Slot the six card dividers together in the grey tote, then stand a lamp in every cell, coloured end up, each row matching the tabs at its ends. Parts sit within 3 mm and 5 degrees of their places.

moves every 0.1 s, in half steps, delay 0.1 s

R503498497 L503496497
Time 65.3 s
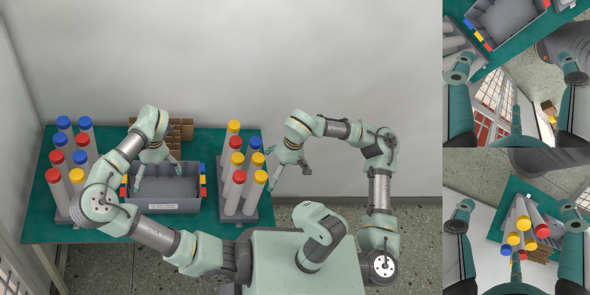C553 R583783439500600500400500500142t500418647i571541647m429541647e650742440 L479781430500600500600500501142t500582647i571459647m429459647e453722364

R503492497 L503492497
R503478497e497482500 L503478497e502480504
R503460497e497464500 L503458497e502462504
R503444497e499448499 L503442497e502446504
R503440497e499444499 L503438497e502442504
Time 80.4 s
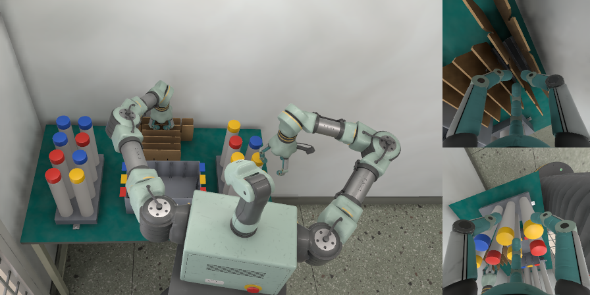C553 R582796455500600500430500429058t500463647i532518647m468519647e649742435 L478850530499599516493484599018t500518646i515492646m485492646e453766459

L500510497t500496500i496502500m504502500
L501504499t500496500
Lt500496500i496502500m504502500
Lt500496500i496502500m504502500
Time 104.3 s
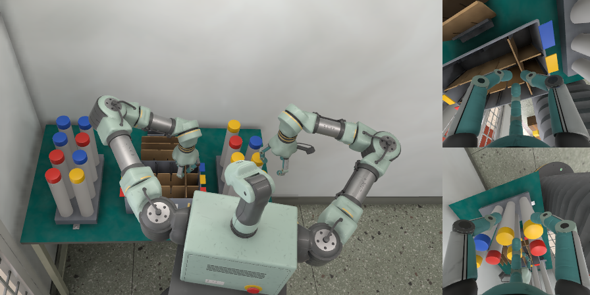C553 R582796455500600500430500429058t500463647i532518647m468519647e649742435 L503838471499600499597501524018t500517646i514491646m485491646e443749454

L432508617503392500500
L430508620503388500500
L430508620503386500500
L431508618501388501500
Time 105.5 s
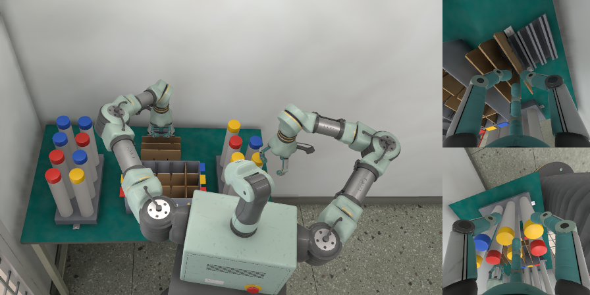C553 R582796455500600500430500429058t500463647i532518647m468519647e649742435 L479842515501600500493500600019t500517646i515491646m485491646e446759456

hold
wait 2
L500508497
L501520496
L501530496
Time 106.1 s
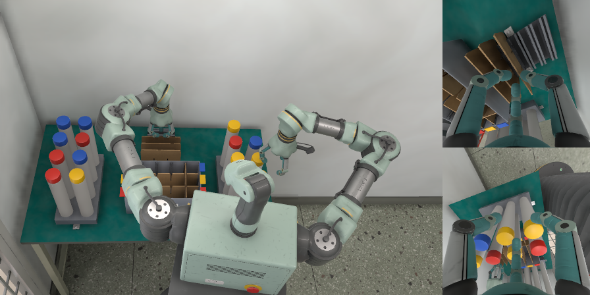C553 R582796455500600500430500429058t500463647i532518647m468519647e649742435 L479842515500600500492500600019t500517646i515491646m485491646e446759456

L503532497
L503526497
L503518497t500496500i497502500m502502500
L500510497t500495500m503503500
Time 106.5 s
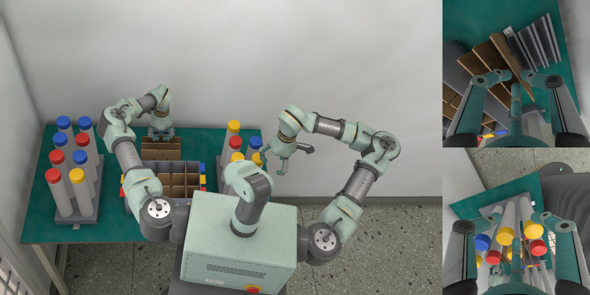C553 R582796455500600500430500429058t500463647i532518647m468519647e649742435 L479848515500600500493500600019t500517646i515491646m485491646e447763457

Li497502500
L500500497t500495500i496502500m503502500
Lt500495500i496502500m504502500
Lt500495500i496502500
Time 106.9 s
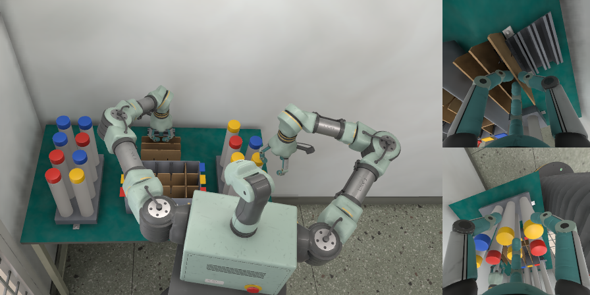C553 R582796455500600500430500429058t500463647i532518647m468519647e649742435 L479850515500600500493500600010t500512646i512493646m488493646e447764457

Lt500501500i496503500m504502500
Lt500501500i496503500m504503500
Li495504500m505503500
Li500501499m505503499
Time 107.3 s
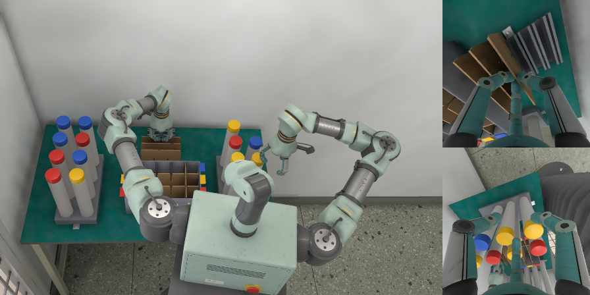C553 R582796455500600500430500429058t500463647i532518647m468519647e649742435 L479850515500600500492500600005t500511647i508495647m491494647e447764457

L501496496t500494497i494504496m505504496
L500480497t500486492i484509488m514509489
L500460497t500479487i476514481m523514481
L501426499t500479487i475515480m524515480
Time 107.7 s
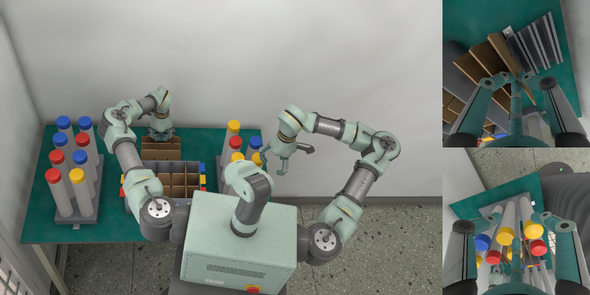C553 R582796455500600500430500429058t500463647i532518647m468519647e649742435 L479849515500600500493500600000t500510646i506496646m494496646e447764457

Re499504501 L503398497e497438500
L501368499m523514481
L501354493500502500500
L503370481500514500500
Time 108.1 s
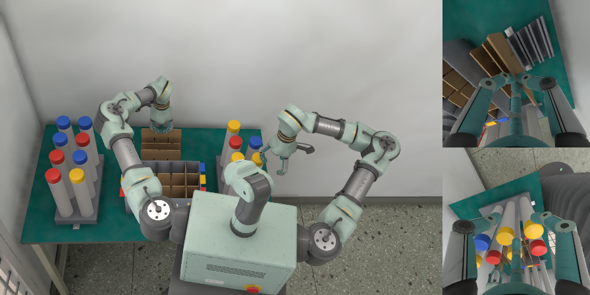C553 R582796455500600500430500429058t500463647i532518647m468519647e649742435 L479835515500600500493500600000t500509646i505496646m495496646e445754456

L509400463499530501500
L516444434499556501500
L524476408499580501500
L531498385500600500500
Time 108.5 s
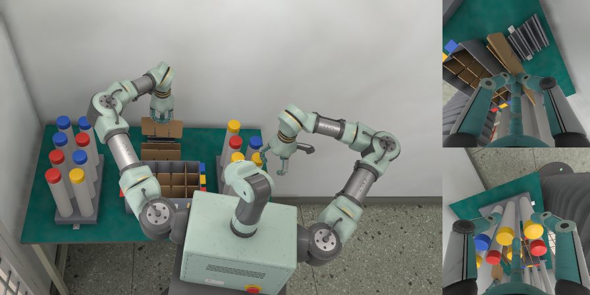C553 R582796455500600500430500429058t500463647i532518647m468519647e649742435 L480816510500600500508500600000t500509646i505496646m495496646e441743452

L534504372499612499500
L537508366499618499500
L535508365499618501500
L534508372500612500500
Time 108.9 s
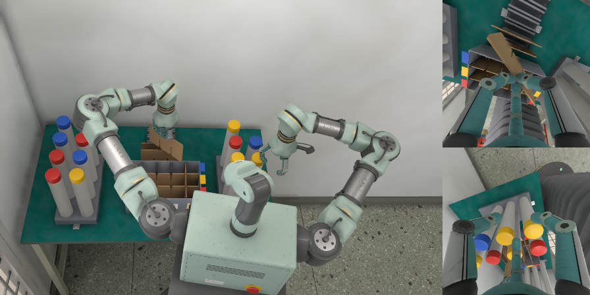C553 R582796455500600500430500429058t500463647i532518647m468519647e649742435 L485817490500600500564500577000t500509646i505496646m495496646e433740446

L532506384500602500500e488486486
L526504405499582499500
L520502430497562500500
L513502453497540500500
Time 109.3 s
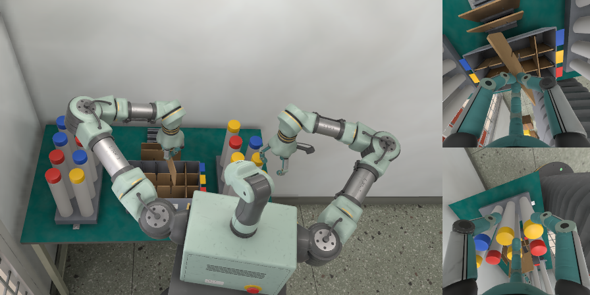C553 R582796455500600500430500429058t500463647i532518647m468519647e649742436 L490818471500600501597500526000t500509646i505496646m495496646e429738443

L508500473499524499500
L505498486
hold
hold
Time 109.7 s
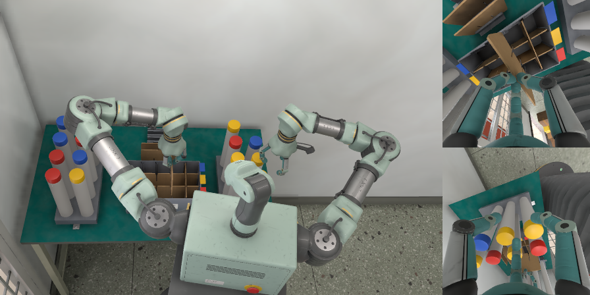C553 R582796455500600500430500429058t500463647i532518647m468519647e649742436 L492819465500600500600500507000t500509646i505496646m495496646e429738442

hold
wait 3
L499508499
L499520499
L499534499
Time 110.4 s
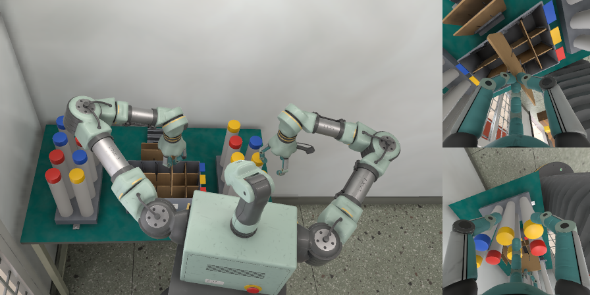C553 R582796455500600500430500429058t500463647i532518647m468519647e649742436 L492819465501600500600499507000t500509646i505496646m495496646e429738442

L501544499
L501558499
L500572497501500501500
L501584496
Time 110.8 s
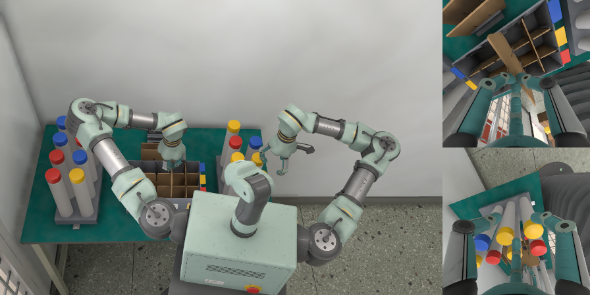C553 R582796455500600500430500429058t500463647i532518647m468519647e649742436 L492826465501600500600499507000t500509646i505496646m495496646e429742444

L501588496
L501584496500500500500
L500576497
L500560497
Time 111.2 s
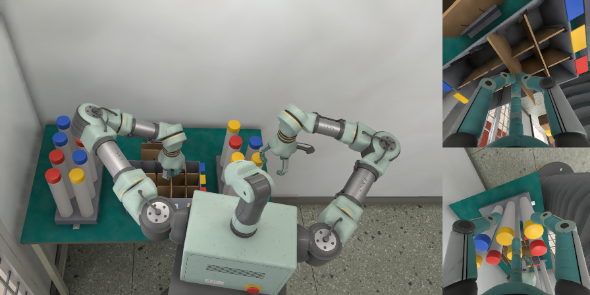C553 R582796455500600500430500429058t500463647i532518647m468519647e649742436 L492841465500600500600500507000t500509646i505496646m495496646e431751447

L501542499
L501522499
Lt500485491i481511486m518511486
L500498497t500495497i493504496m507504496
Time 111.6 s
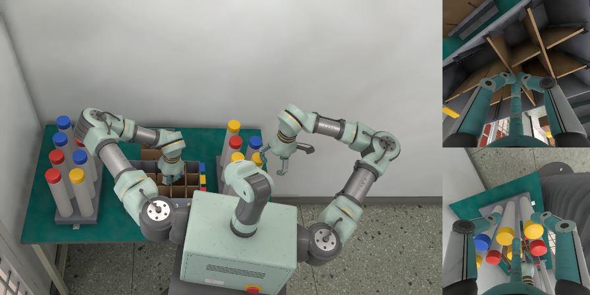C553 R582796455500600500430500429058t500463647i532518647m468519647e649742436 L492850465500600500600500507000t500509646i505496646m495496645e433757448

L500496497t500501500i501500500m499500500
L500494497t500502500i502499500m498499500
L500490497t500503500i502499500m497499500
L501476499t500503500i503498500m497498500
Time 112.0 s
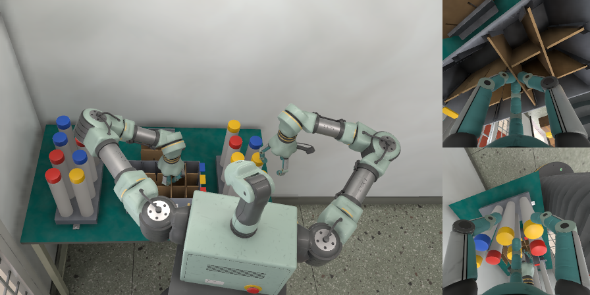C553 R582796455500600500430500429058t500463647i532518647m468519647e649742436 L492850465500600500600500507004t500512646i507495646m493495646e433757448

L501460499t500507500i507497500m494497500
L500440503500494500500t500504500m494497500e494460495
L496430510500486500500
L490444529500466500500m497499501
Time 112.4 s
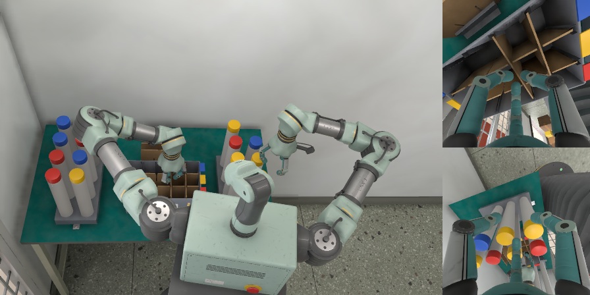C553 R582796455500600500430500429058t500463647i532518647m468519647e649742436 L492843465500600500600500509016t500517646i513492646m487492646e432753447

L486468549500444500500i502499501
L478492572500420500500
L473504589500402500500
L470508596500392500500
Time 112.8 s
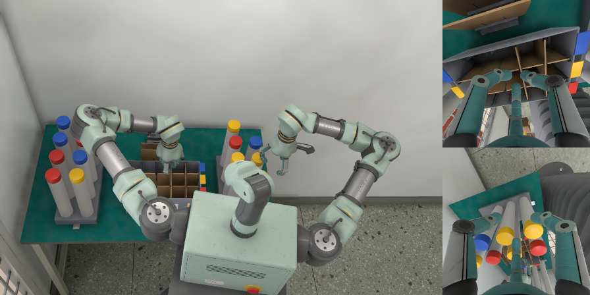C553 R582796455500600500430500429058t500463647i532518647m468519647e649742436 L489838474500600500591500542019t500517646i515491647m485491647e431750446

L468508601500390500500
L468508601501388501500
L470508599501390501500
L472508591501398501500e537518528
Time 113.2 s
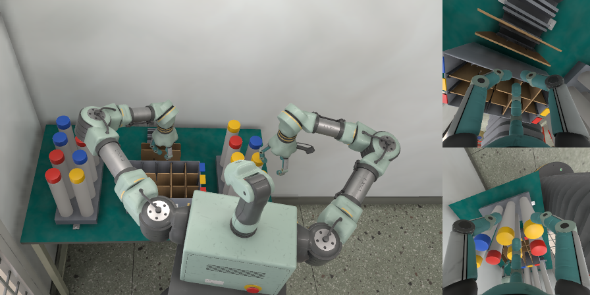C553 R582796455500600500430500429058t500463647i532518647m468519647e649742436 L484840492500600500547500588019t500517646i515491647m485491647e433755448

Re499504501 L476506578500412500500e538518526
L483504558500434500500
L489500539501456501500
L494500519501476501500
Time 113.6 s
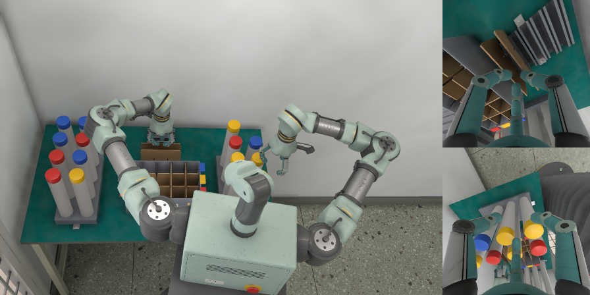C553 R582796455500600500430500429058t500463647i532518647m468519647e649742436 L480842505500600499500501600019t500517646i515491647m485491647e438758452

hold
hold
hold
hold
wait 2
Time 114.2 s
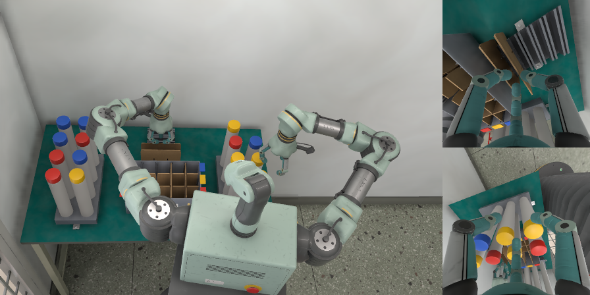C553 R582796455500600500430500429058t500463647i532518647m468519647e649743436 L479842506500600500492500600019t500517646i515491647m485491647e440758453

L501508496
L501522496
L501532496
L501534499
L501526499
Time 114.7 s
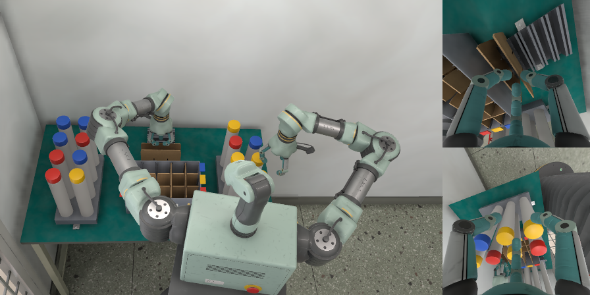C553 R582796455500600500430500429058t500463647i532518647m468519647e649743436 L479845506500600500493500600019t500517646i515491647m485491647e440760453

L503518497t500496500i496502500m504502500
L501508499i495503500
L500504497t500496501m505503500
Lt500496501i495503500m505503500
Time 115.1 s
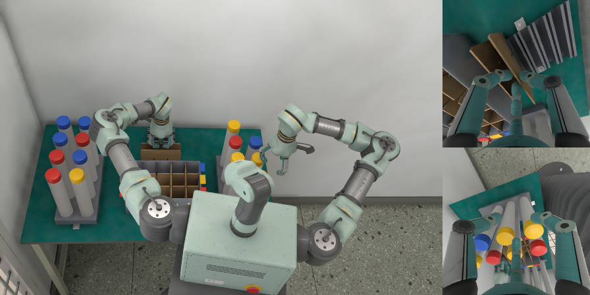C553 R582796455500600500430500429058t500463647i532518647m468519647e649743436 L480849506500600500493500600013t500514646i513493647m487493647e441763453

Lt500495500i495503500m505503500
Lt500494500i495503500m505503500
Lt500499499i499501499m506503499
Lt500491495i490506493m510507493
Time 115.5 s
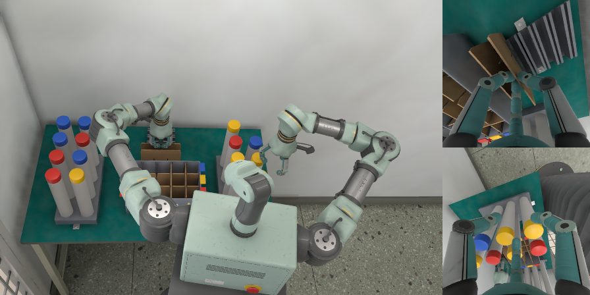C553 R582796455500600500430500429058t500463647i532518647m468519647e649743436 L479850506500600500493500600004t500511648i508495648m492495648e441763453

Lt500483490i480512485m519512485
Lt500478486i474515479m525515478
L503494497m524514480
L503480497t500479487
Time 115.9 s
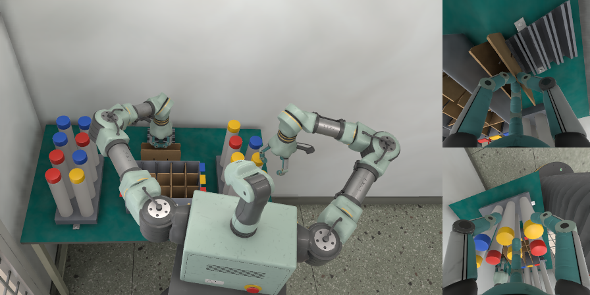C553 R582796455500600500430500429058t500463647i532518647m468519647e649743436 L479850506500600500493500600000t500509646i506496646m495496646e441763453

L501458499m523515480
L500428500
L501400499
L501372499
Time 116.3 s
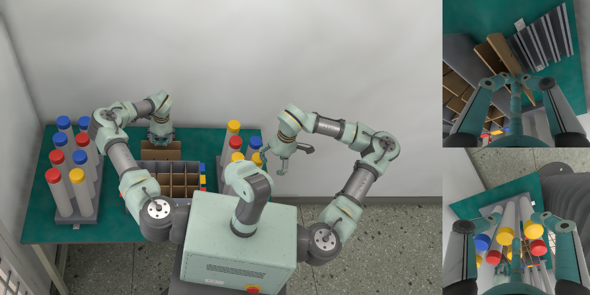C553 R582796455500600500430500429058t500463647i532518647m468519647e649743436 L479845506500600500493500600000t500508646i506496646m495496646e440760453

L503356494500502500500
L501368484500514500500
L500398467500530500500
L500440443500556500500
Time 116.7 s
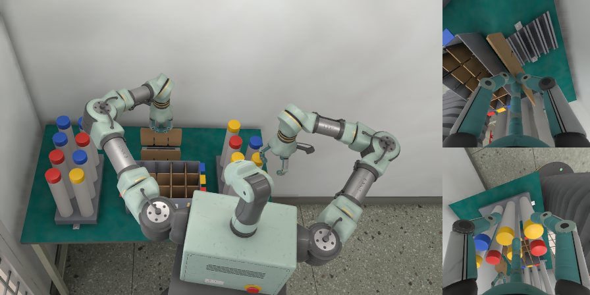C553 R582796455500600500430500429058t500463647i532518647m468519647e649743436 L479823506500600500495500600000t500508646i506496646m495496646e437748451

L499474421500580500500
L496496402499598501500
L497506393499610501500
L498508388500616500500
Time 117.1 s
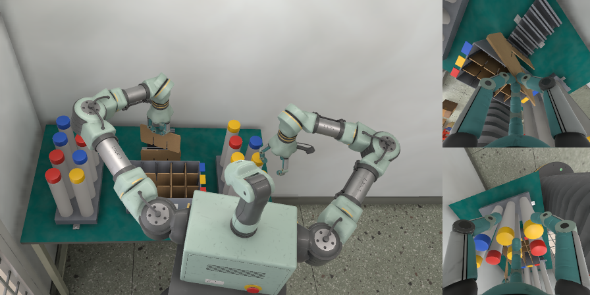C553 R582796455500600500430500429058t500463647i532518647m468519647e649743436 L479816495500600501534500594000t500508646i506496646m495496646e430743445

L500508387499618499500e458490457
L499508391499612499500
L499506400499604501500
L499504418499584501500
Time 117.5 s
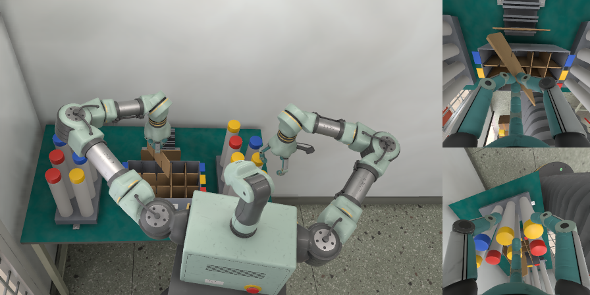C553 R582796455500600500430500429058t500463647i532518647m468519647e649743436 L478818476500600501585500552000t500508646i506496646m495496646e422741437

L500502438500564500500
L501500460499540499500
L502500474499524499500
hold
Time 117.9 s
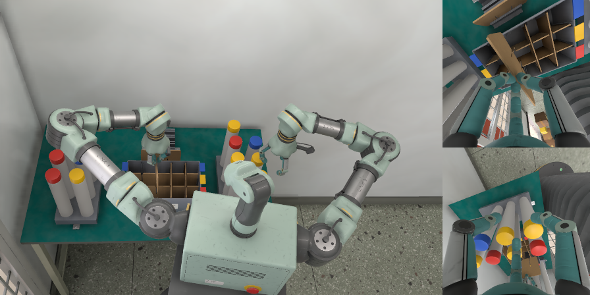C553 R582796455500600500430500429058t500463647i532518647m468519647e649743436 L478819465500600501599500512000t500508646i506496646m495496646e418741432

hold
hold
hold
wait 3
L501508499
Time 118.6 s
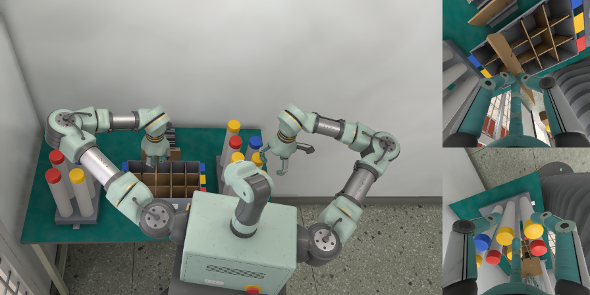C553 R582796455500600500430500429058t500463647i532518647m468519647e649743436 L478819463500600500600500508000t500508646i506496646m495496646e418741432

L501520499
L501534499
L501544499
L501558499
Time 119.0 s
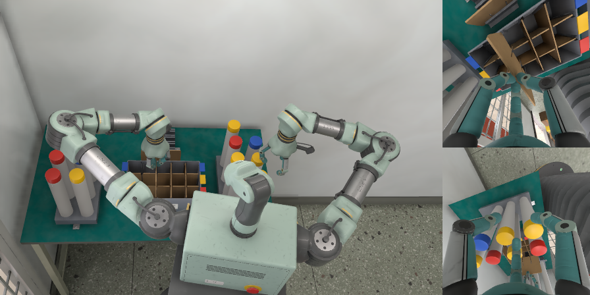C553 R582796455500600500430500429058t500463647i532518647m468519647e649743436 L478823464500600500600500508000t500508646i506496646m495496646e418743432

L501570499
L501582496
L501588496
L501586496e515538522
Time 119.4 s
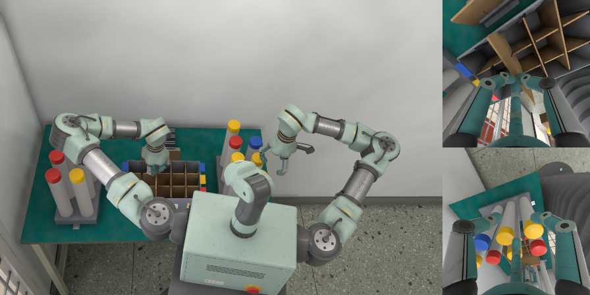C553 R582796455500600500430500429058t500463647i532518647m468519647e649743436 L478835464500600500600500508000t500508646i506496646m495496646e419748435

L500578497e518538522
L500558497
L500540497
L501522499
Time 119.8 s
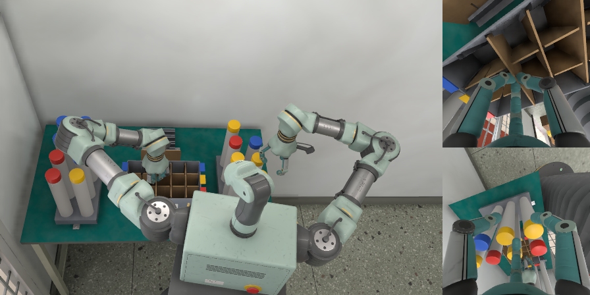C553 R582796455500600500430500429058t500463647i532518647m468519647e649743436 L478848464500600500600500508000t500509646i506496646m495496646e421755438

Lt500484491i481511486m518511486
L501498499t500495497i493504496m507504496
Lt500501500i501500500m499500500
L500494497t500502500i502499500m498499500
